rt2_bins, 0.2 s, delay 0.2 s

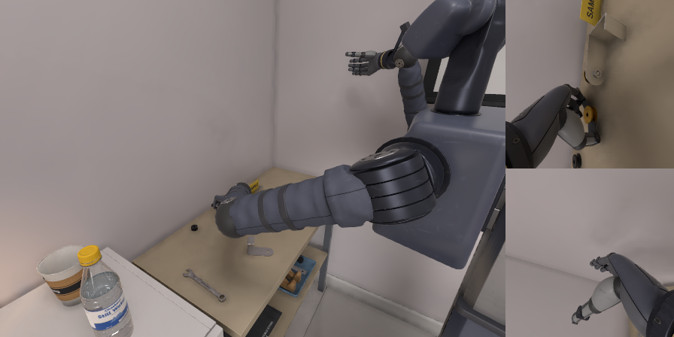R 495 -405 612, 95 30 6, 31 -91 -26, 96, tips 15 -12 123, 21 106 124, 4 106 125, -13 107 122, -28 104 102. L 703 142 0, 28 41 -87, -86 51 -4, 16, tips 17 -25 106, 18 -67 108, 6 -44 67, -10 -41 60, -22 -41 54. Base. Camera -45 624 603, 68 -62 -39, -67 -74 -1

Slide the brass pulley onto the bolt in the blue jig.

0 128 128 128 128 128 128 0 128 128 128 128 128 128 128 128 128 128 128 128 128 128 128 127 128 137 128 128 128 222 128 128 128 128 128 128 128 127 127 128 128 128 128 128 128 128 128 128
